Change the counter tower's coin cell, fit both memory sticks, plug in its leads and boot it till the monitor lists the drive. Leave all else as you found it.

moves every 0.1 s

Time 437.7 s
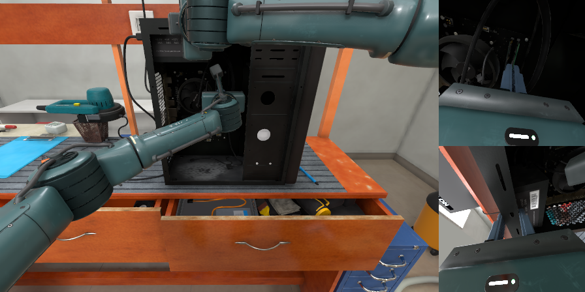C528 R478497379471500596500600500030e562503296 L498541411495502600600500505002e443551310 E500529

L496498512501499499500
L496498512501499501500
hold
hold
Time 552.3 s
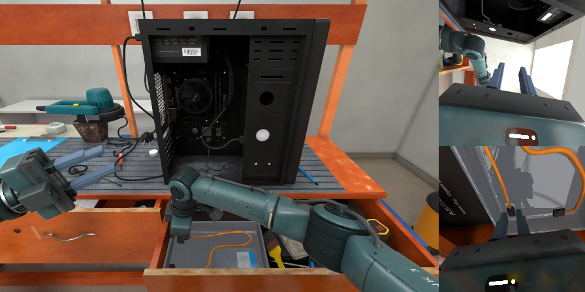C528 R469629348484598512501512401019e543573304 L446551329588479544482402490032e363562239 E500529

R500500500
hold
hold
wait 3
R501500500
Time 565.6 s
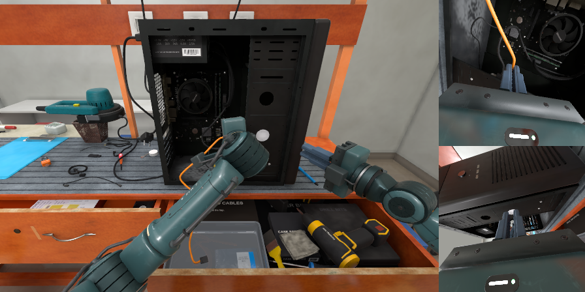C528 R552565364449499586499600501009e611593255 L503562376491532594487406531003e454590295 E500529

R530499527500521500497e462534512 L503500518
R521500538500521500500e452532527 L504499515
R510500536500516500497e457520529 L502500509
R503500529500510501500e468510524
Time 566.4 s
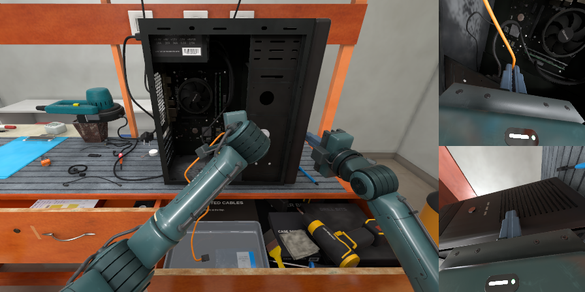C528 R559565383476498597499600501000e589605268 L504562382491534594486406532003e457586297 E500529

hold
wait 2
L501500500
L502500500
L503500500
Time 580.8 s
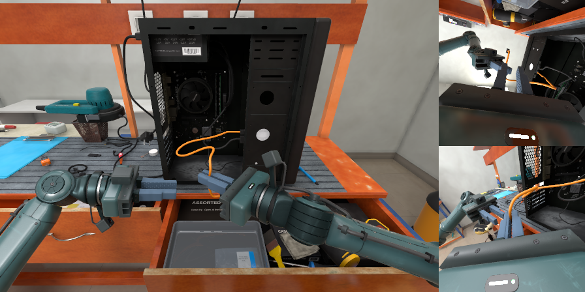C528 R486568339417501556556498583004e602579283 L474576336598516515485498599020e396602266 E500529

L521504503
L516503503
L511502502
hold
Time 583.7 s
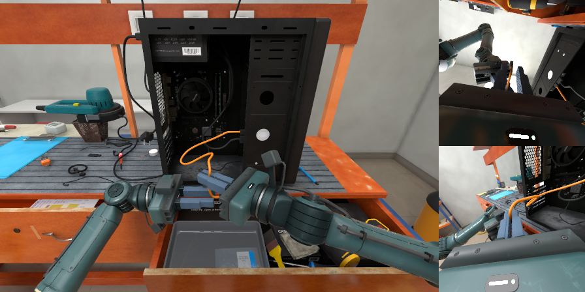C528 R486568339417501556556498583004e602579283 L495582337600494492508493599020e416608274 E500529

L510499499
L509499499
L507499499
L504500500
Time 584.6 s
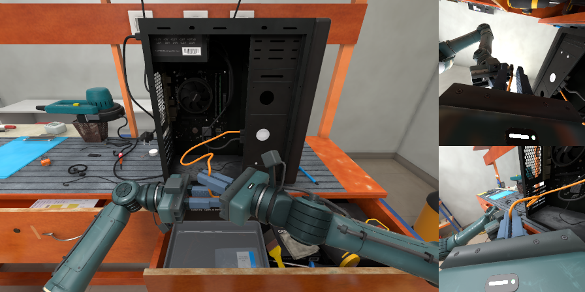C528 R486568339417501556556498583004e602579283 L499581336600494492508493599015e419609274 E500529

hold
hold
hold
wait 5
R500500500500500500516
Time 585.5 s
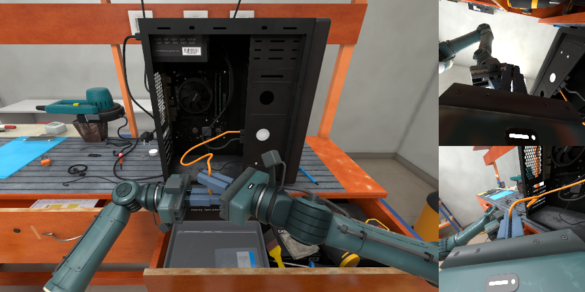C528 R486568339417501556556498583004e602579283 L499581336600494492508493599005e419609274 E500529

hold
hold
hold
hold
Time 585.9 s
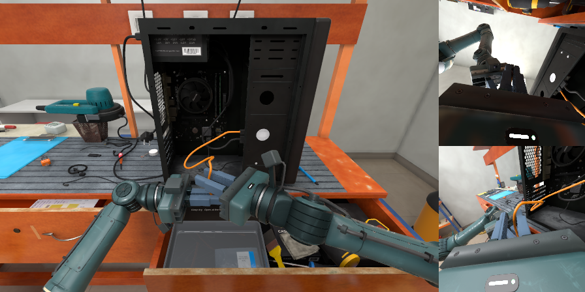C528 R486568339417501556556498583020e602579283 L499581336600494492508493599005e419609274 E500529

hold
hold
hold
hold
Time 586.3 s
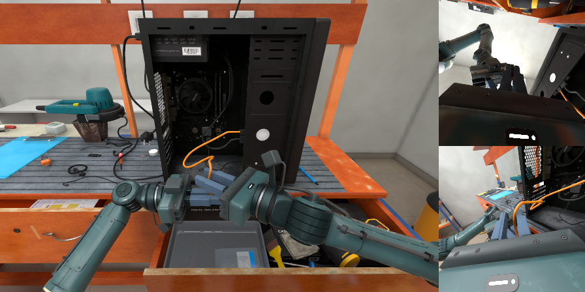C528 R486568339417501556556498583020e602579283 L499581336600494492508493599005e419609274 E500529

hold
R506499497500500500520
R510498493
R508498495 Le493496502
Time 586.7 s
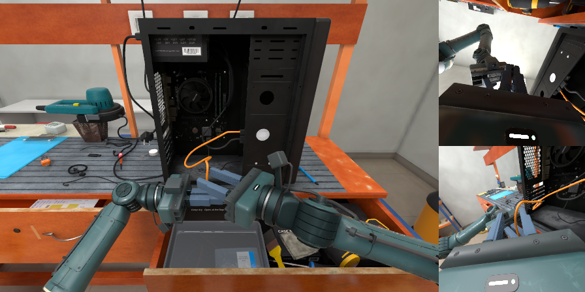C528 R489567337417501556556498583038e604579281 L499581336600494492508493599005e418609274 E500529

Le487492503
R501499500 Le485492503
R510497495500500499500 L500501501500496500500
R521494491499500498500 L500501502500490500500
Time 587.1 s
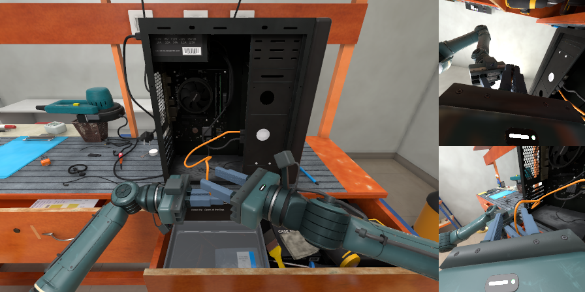C528 R492566335417502556556498583040e606577280 L499582337600495496503493600005e413607274 E500529

R522493498496498494500e521467493 L500501503500485500500
R516494510494497491500e515451504 L500502505500482500500
R511495517493497490500e508442510 L499502506500482500500
R508497517494498491500 L498501504501485501500
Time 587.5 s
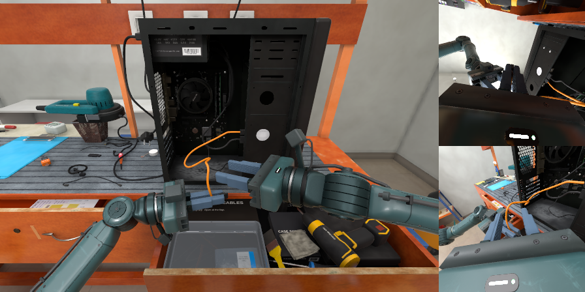C528 R499564340417518552553498585040e613558280 L499582339597495522478493597005e410610266 E500529

R506497515495498492500 L499500503502488501500
R503497514494497492500 L499501503502489501500e492500492
R503497514494497492500 L499501504502489501500
R497499509495496494500 L499500503502491502500
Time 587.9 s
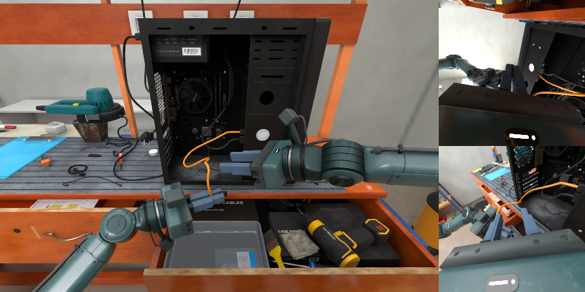C528 R500563346417531547549499587040e611534283 L499582340593496538462489592005e407611262 E500529

R495501505496497495500 L499500502502494503500
R507497512497501495500e461425494 L499499502502495503500
R514494515498502495500e466441491 L500499503503495502500
R511495513499501495500e477466494 L500499502503495502500
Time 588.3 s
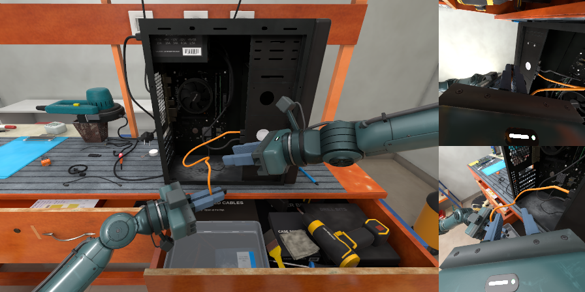C528 R502562350419538545548499588040e596506282 L498582341589497545455484588005e405610262 E500529

R505500509497500495500e484484499 L500500502502495503500
R503499508497499496500e488490500 L499500503502495503500
R502499507497499496500e491493500 L499499502503496503500
R503499509497499495500e491495501 L500498503505493505500
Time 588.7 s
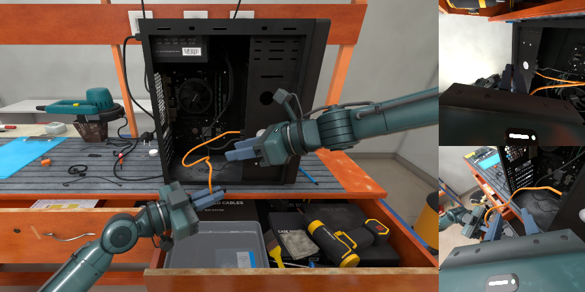C528 R503561354421545542547499588040e591500281 L498582342586500551450478584005e405610261 E500529

R504499511496499494500e491496502 L499497506508487508500e522514490
R504498510496499495500e492496503 L498496508510482510500
R503499505e495498502 L497496510511480512500
R501501502499500499500e499500500 L496496510511480513500
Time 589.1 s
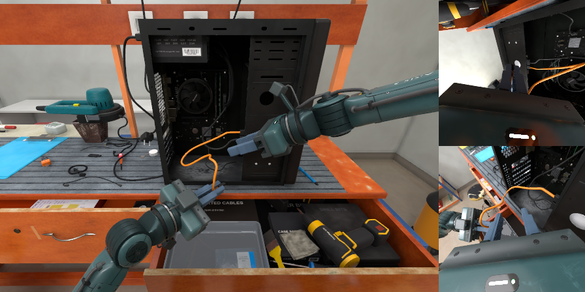C528 R505561357423551539546501589040e587498282 L497580346569503572435458564005e418618256 E500529

R500500500 L495495510512479513500
L495494510512479514500
L496495509511481516500
L496497508510484518500
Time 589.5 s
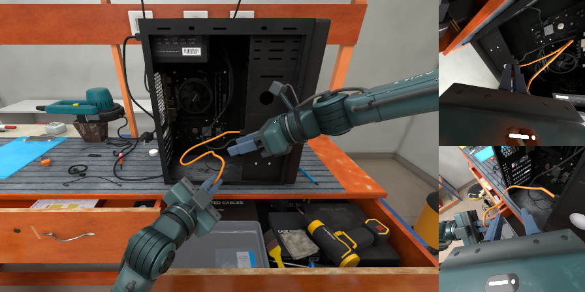C528 R505561357424552539545501589040e587499282 L495578350545502589433435535005e437622250 E500529

L497498508508486521500
L498499509507487524500
L498499509506488524500e510497509
L498499508506489523500
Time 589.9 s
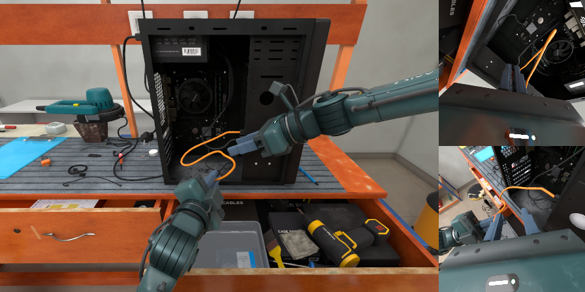C528 R505561357424552539546501589040e587499282 L494578354526504597455412516005e445622251 E500529

L498499507506489523500e505496512
L498499508505488524500e503496514
L498498508505488524500
L498497507505490521500
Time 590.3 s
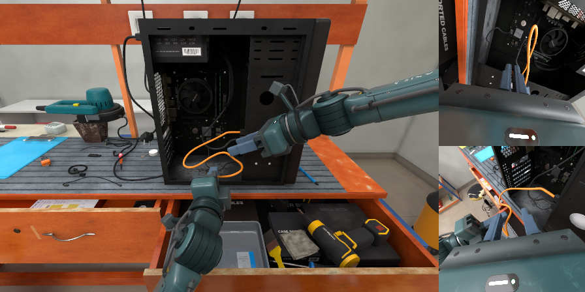C528 R505561357424552539546501589040e587499282 L493577357507503600487401503005e447620257 E500529

L499498505504493516500
L499499503503495511500
hold
hold
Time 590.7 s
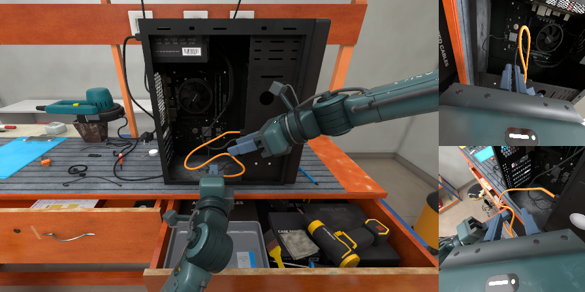C528 R505561357424552539546501589040e587499282 L493577358501500600500400500005e448619259 E500529

L500500500500500500500
R500500500500500500520
R501495498501504504500
R502488494501509509500
R504482489501515515500
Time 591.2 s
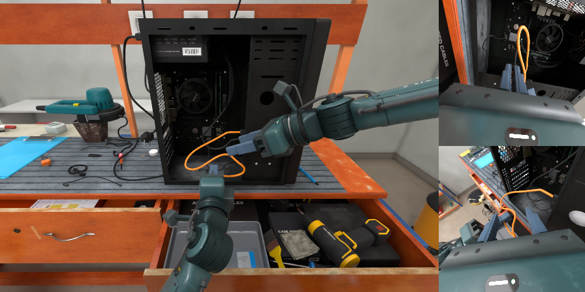C528 R505558356423546544551503586060e593501281 L493577358501500600500400500005e448619259 E500529

R504477486501519519500
R506475485500521521500 L500501509
R509474486501521521510 L499503522
R505471492499520522500 L497506536
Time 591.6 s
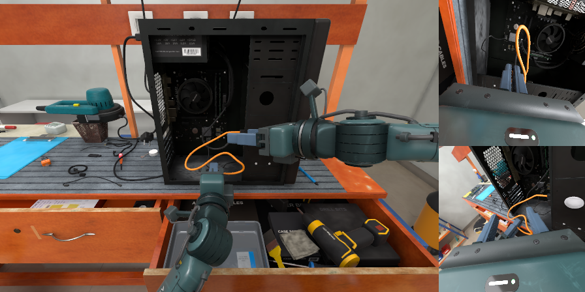C528 R507548349429524567571521567061e612525278 L493577363501499600500400499005e448618262 E500529

R497467498496517524500 L496507546
R486464503493514525500 L496507552
R479464508491512526500 L498507553501501500500
R476463511490510528500 L501504553503502500500
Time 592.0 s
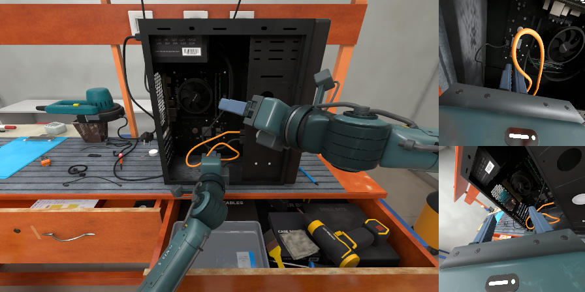C528 R503533350441507580570554547070e608533285 L492580384501499600500400499005e449611274 E500529

R475463512489510528500e468496528 L505500552506505500500
R476463512489510528500 L508497546507506500500
R476463511489510528500 L507497537507506500500
R477465510489510528500 L505498524504504500500
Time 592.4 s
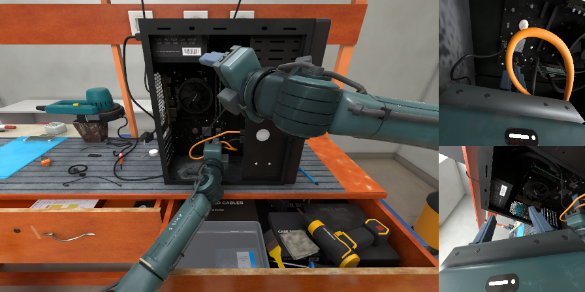C528 R493517355453499588546585526070e592531297 L494579404508489599500401489005e453601286 E500529

R476465510489510527500 L503500510501502500500
R476465511489509526500
R478466512490509526493
R482474517492508521500
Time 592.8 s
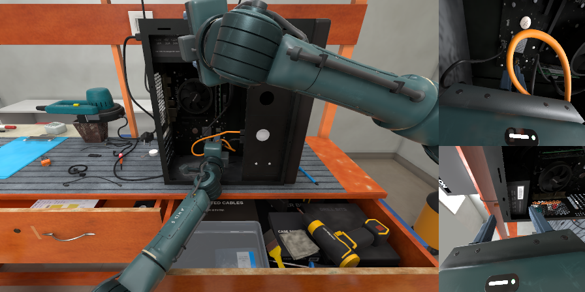C528 R482502360467498594510599506069e572528305 L495579407510488599499401488005e453599287 E500529

R487486523496505512493
R491494529499502504495e483497502
R493498532500500501500
R494499528
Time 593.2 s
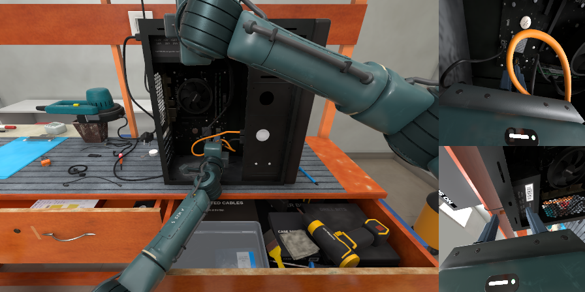C528 R478498372471499596498600501058e562527306 L495579406510488599500401488005e453599287 E500529

R495500524
R497500515
hold
hold
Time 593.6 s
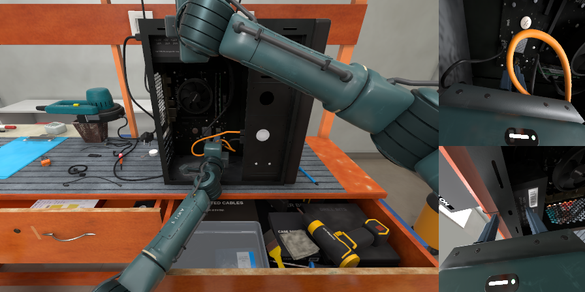C528 R476498379471498596499600501058e559528307 L495579406510488599500401488005e453599287 E500529

hold
R500501500500500500460 L500500501
R500501500500500500460 L500500503
R501500500500500500460 L500500505
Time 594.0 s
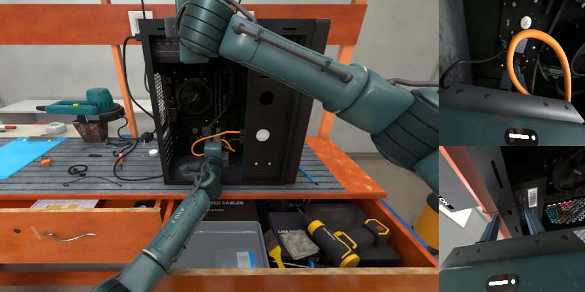C528 R476498379471498596499600501048e559528307 L495579407510488599499401488005e454599288 E500529

R501500500500500500460 L500500507
R500500500500500500461 L500501507
L500500505
hold
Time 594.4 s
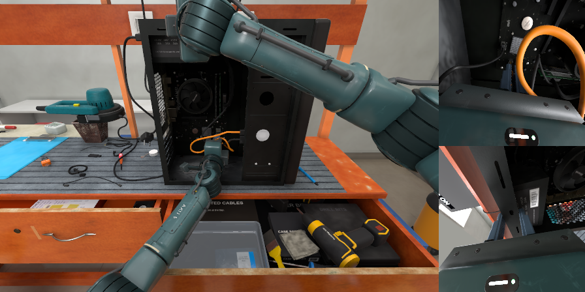C528 R476497379471498596499600502030e559527307 L495579409510487599499401487005e454597290 E500529

hold
hold
L500501501
L501501502
L501501503
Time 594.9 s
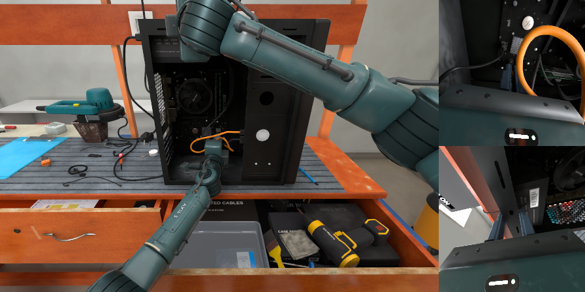C528 R476497379471498596499600502030e559527307 L495579410510488599500401488005e454597290 E500529

L501501503501500499500
L501501503
L501500503
L500499503
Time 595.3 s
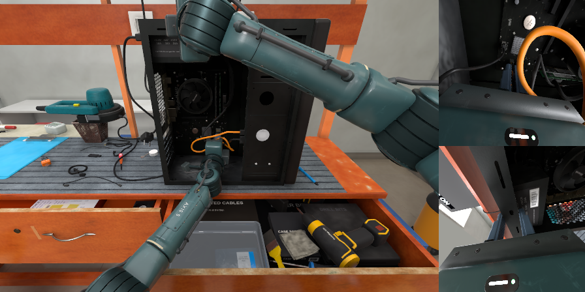C528 R476497379471498596499600502030e559527307 L496579411510486599499401486005e455595291 E500529

L500500503
L500501504
L500501504
L500500503
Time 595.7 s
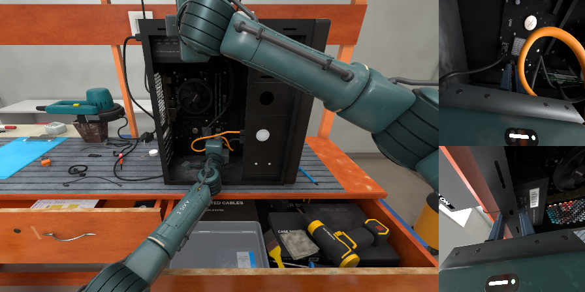C528 R476497379471498596499600502030e559527307 L496580412510486599499401486005e455594292 E500529

R500500500500500500500 L500500500
hold
hold
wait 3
L499500501
